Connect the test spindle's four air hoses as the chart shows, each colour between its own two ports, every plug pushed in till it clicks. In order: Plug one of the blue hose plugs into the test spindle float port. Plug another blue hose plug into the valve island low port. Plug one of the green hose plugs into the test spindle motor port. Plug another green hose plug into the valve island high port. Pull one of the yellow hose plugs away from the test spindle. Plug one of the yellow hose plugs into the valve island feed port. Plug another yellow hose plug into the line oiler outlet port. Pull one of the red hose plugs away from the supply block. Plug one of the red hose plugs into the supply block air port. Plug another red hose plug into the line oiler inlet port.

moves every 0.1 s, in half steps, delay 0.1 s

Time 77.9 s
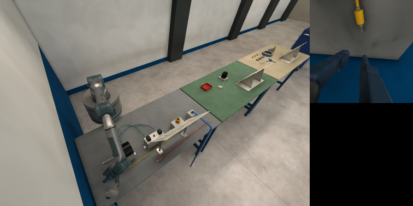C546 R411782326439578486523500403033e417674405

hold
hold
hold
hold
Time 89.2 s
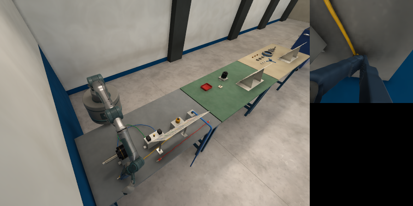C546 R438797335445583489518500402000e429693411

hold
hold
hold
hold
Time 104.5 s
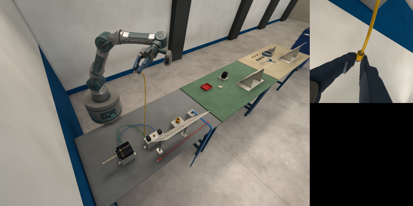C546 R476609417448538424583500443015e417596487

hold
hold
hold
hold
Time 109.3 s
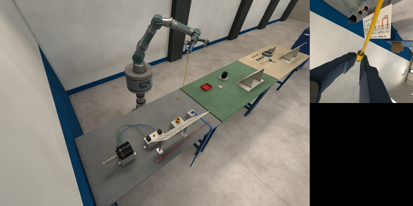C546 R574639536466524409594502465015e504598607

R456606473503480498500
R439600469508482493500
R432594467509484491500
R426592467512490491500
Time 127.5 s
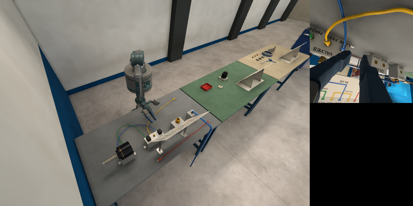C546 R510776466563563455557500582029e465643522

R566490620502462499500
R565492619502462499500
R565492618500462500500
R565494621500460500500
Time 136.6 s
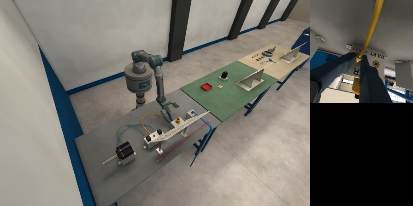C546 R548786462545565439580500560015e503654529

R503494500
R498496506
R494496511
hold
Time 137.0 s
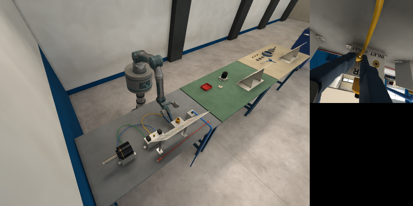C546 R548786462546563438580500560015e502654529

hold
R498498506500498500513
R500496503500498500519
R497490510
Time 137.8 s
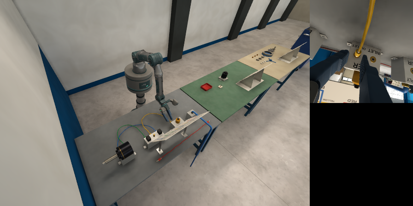C546 R545779469547563438580500560034e502646533

R499444554527510498500
R506444554534516496500
R513444555538522495500
R519446554540526495500
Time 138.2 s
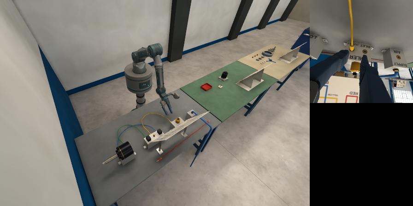C546 R546767481542575449586485549034e500629543

R526448552537526499500
R537454548534520513500
R550462547532514527500
R558472542531522529500
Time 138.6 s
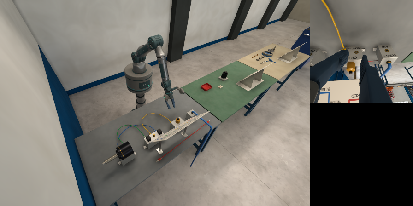C546 R554758491528589465594483530034e503620554

R562482536525536527500
R565490532517546522500
R566494525511550519500
R566496519504550516500
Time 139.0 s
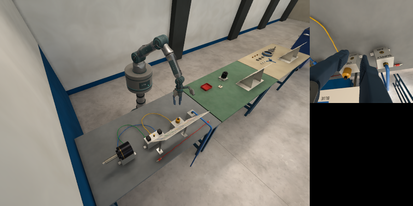C546 R568755497501596474600498497034e516626559

R567500516497550516500
R568504513490550513500
R568506511486548511500
R567508510481546508500
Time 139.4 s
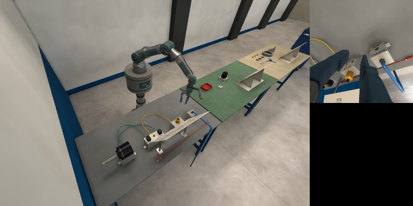C546 R584757499480594472591507459034e531642562

R565508507479544506500
R556508506479536502500
R542506503481528500500
R518502501489516498500
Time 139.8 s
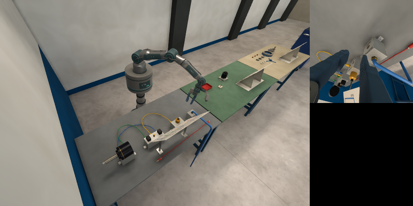C546 R596759501469589467577503436034e540657565

hold
R497496500
hold
hold
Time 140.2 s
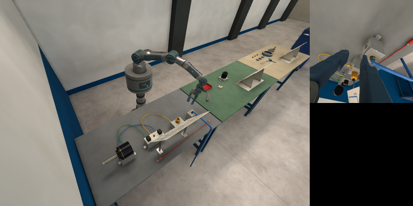C546 R597759500468588465574500433034e542662566

hold
hold
R494496503
R493494501
hold
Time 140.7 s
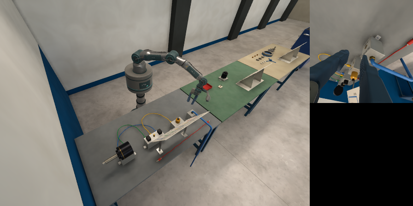C546 R597759501468588465574500433034e542661566

hold
hold
B503502500
B511506500
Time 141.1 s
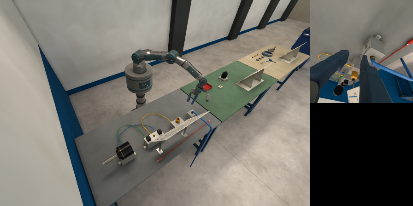C546 R597759500468588465574500433034e542661566

B523511500
B534516500
B543520500
B550524501
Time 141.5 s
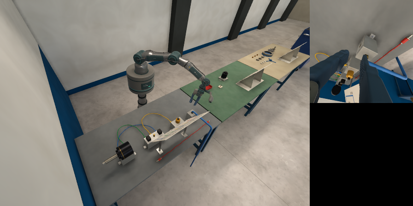C546 R608759493468588465574500433034e555662557

B554526501
B554526500
B552524500
B546522500
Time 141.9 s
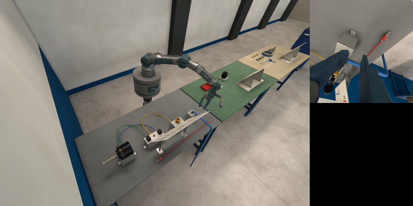C546 R629759479468588465574500433034e576661543

B538518500
B528513500
B516507500
hold
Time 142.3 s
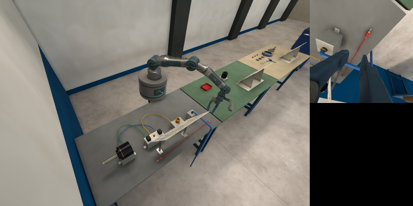C546 R643759470468588465574500433034e587660535

hold
hold
hold
hold
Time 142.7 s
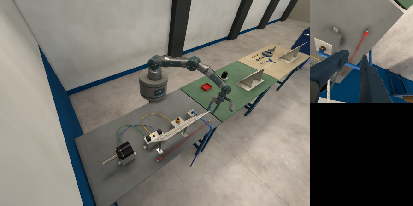C546 R643758470468588465574500433034e587661535

hold
hold
R496520498501500499500
R500550494504500496500
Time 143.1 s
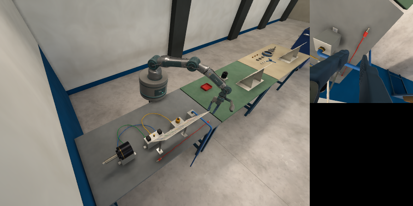C546 R643759470468588465574500433034e588663534

R502580490504498496500
R502594487503498494500
R501586489503498495500
R499560490503498495500
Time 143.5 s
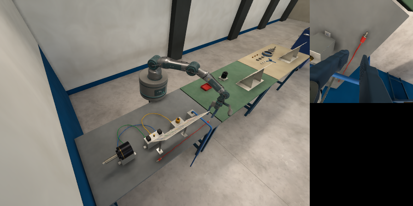C546 R644778467471590468575501434034e589678531

R497528497
R496506501500500497500
hold
hold
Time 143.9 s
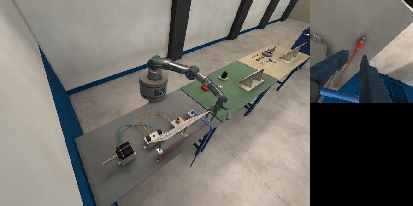C546 R644784466473591469575500434034e588681530

hold
R496514501
R496532501
R496540501
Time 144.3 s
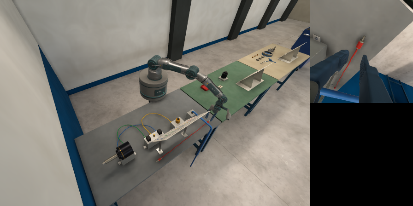C546 R644786466473591469575500434034e589684530

R497538500
R496534501
R496528501
R497520503
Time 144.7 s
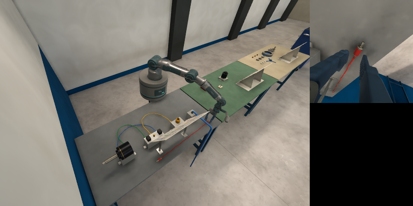C546 R644795466473591469575500434034e588693530

R496514504501500499500
R496506501
hold
hold
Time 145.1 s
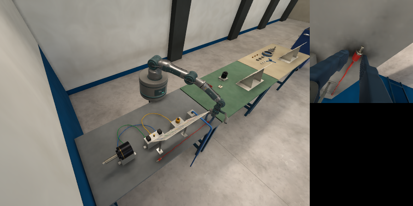C546 R644798466473592470575500434034e588697530

R496496501500500500466
hold
hold
hold
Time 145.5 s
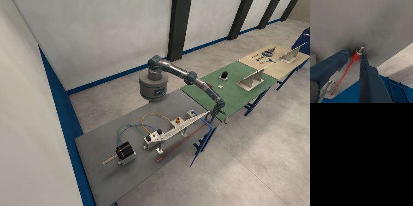C546 R644798466473592470575500434028e588697530

hold
hold
hold
hold
R498484510499498499500
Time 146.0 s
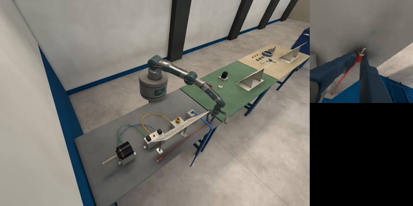C546 R644798466473591470575500434015e588697530

R503470519497494500500
R512448529499492501500
R517432538500490503500
R523412546498486501500
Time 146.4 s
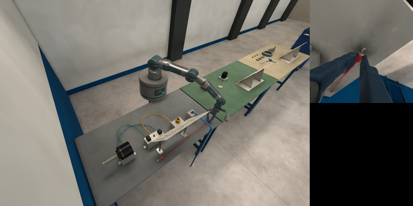C546 R647791470474591468578500437015e590683533

R528402554497482502500
R529396558497480502500
R529396560498480504500
R530396559495478503500
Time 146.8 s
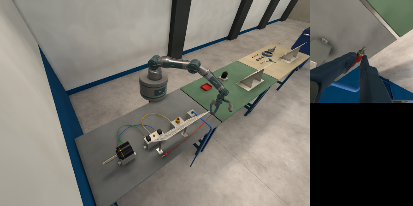C546 R654770482478590462586499449015e592662543

R530398559495476503500
R531398560495476503500
R530396561493474503500
R531398561493472503500
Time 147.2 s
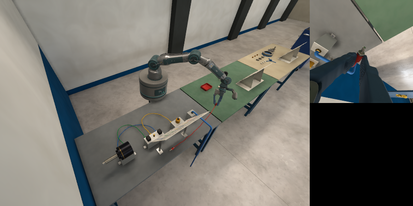C546 R661748495484588454594499466015e590646554

R530398562492472503500
R528396563494472502500
R524396562494470501500
R518396562492468501500
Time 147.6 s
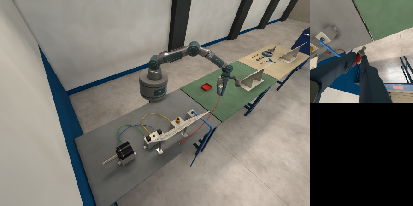C546 R668726508494585447599500488015e585632564

R513394563492468501500
R504392562494468500500
R496392560494468500500
R483394559494466497500
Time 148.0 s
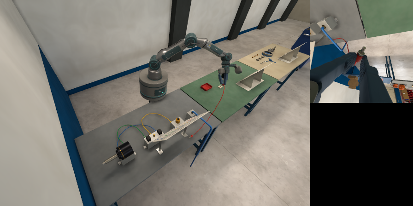C546 R671704522507582443599500513015e575617573

R469396558494466497500
R451400553494464499500
R438406549494464498500
R424416542496462499500
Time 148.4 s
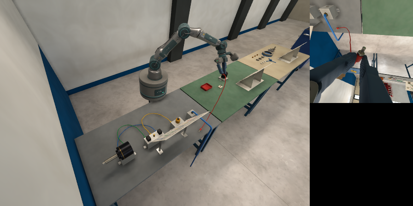C546 R664682534525578443592500540015e554600579

R412426539496462498500
R400438536496460498500
R393448533497460498500
R388458530497460498500
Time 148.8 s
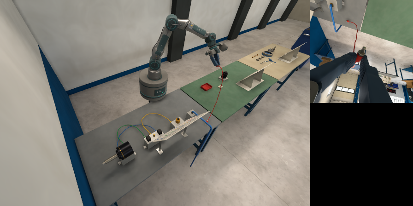C546 R645667542543576451575500566015e522587581

R389466527497460497500
R395476522497462497500
R407484518498466497500
R427490514499472498500
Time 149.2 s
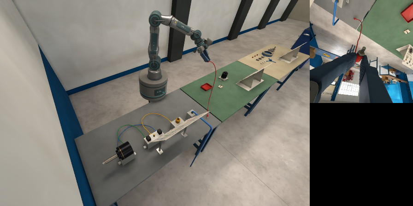C546 R622661548559573464552500585015e491586584

R445492509500480500500
R471496506500490500500
R490498503
hold
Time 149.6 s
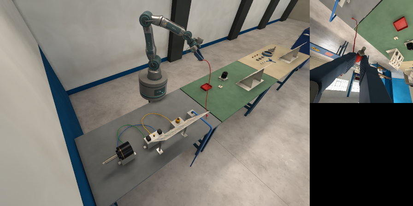C546 R612660549563572471541500591015e482587587

hold
hold
hold
R498498501
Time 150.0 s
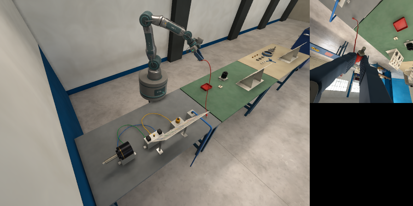C546 R612660549563572471541500591015e482587587

hold
R497498499
hold
R496498502
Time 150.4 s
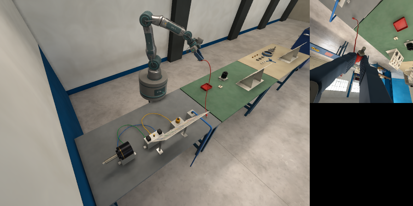C546 R612660549563572471541500591015e482587587

hold
hold
hold
hold
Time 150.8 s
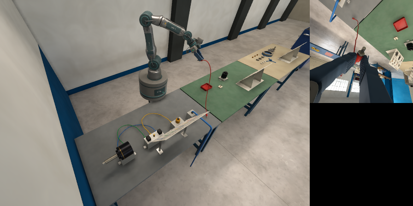C546 R612660549563572471541500591015e482587587

hold
hold
hold
hold
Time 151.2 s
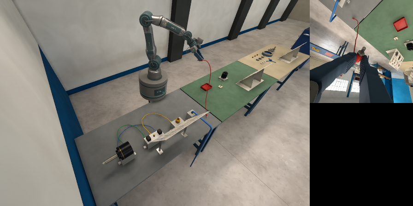C546 R612660549563572471541500591015e482587587

hold
B496497500
B488492500
B477486500
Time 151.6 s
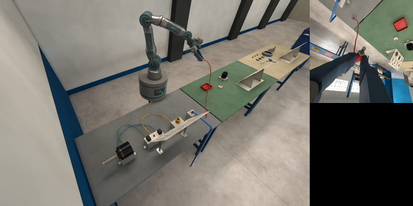C546 R611660550563572471541500591015e479587588

B467480500
B459474501
B453470501
B448467500
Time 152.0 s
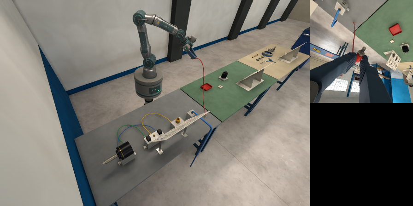C546 R592660560563572471541500591015e461587597

B446466500
B446466501
B448468501
B452470500
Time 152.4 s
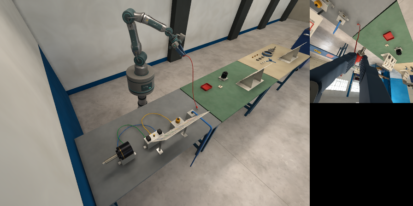C546 R567660573563572472541500591015e438587610

B459474500
B467479501
B476485501
B487492500
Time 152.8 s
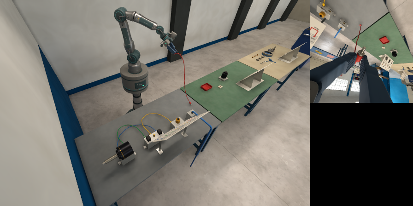C546 R551660581564572472541500591015e422587618

hold
hold
hold
hold
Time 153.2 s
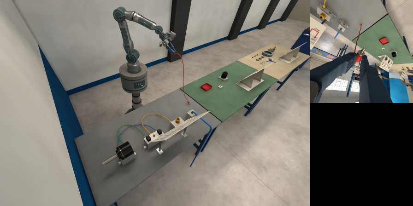C546 R551660581563572472541500591015e421587619

hold
hold
hold
hold
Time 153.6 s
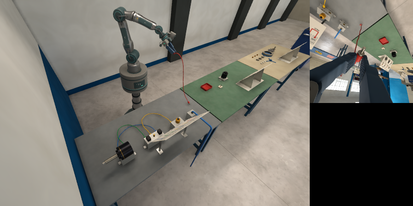C546 R551660581563572472541500591015e421587619

hold
hold
hold
hold
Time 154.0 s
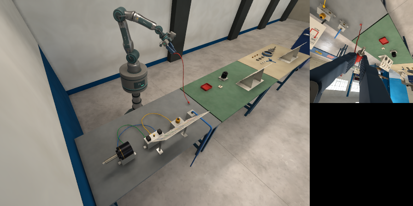C546 R551660581563572472541500591015e421587619

hold
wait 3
R490502478487496501500
R480508452475494503500
R473512431470496505500
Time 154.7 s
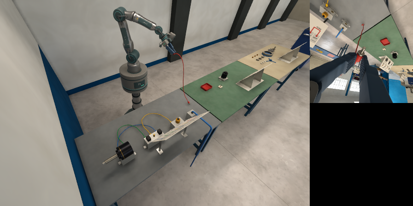C546 R550661576563570467538509592015e421587619

R466518417471500508500
R458526405473502510500
R451532396474504513500
R446536395474504517500
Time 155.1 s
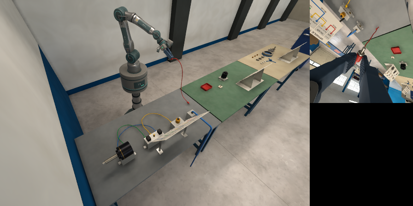C546 R542667557558567454536529589015e424587622

R443542397475502522500
R441548402477498523500
R439550407483498522500
R436556414492500516500
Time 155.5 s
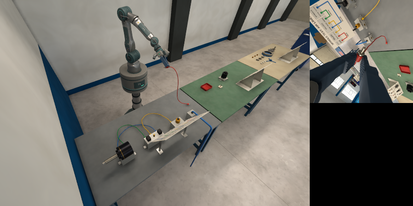C546 R530678535549567445528548583015e433586620

R433562420500504511500
R432566426507510505500
R431570432515516501500
R429576440517520499500
